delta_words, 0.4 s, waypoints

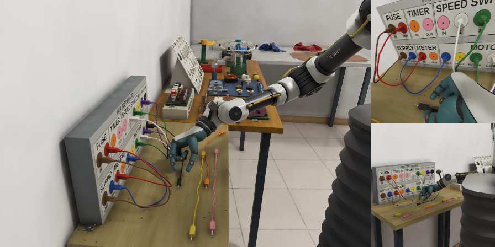R -10 496 763, -8 70 -71, -99 0 10, 12, tips 15 28 124, 15 66 125, 7 43 74, -10 40 66, -21 40 59. Base. Camera 532, 0 42 91, 100 0 0

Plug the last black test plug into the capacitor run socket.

R left 7 down 26 near 21 tipaway 0t500500500i500500500m500500500r500500500l500500499 B500500500
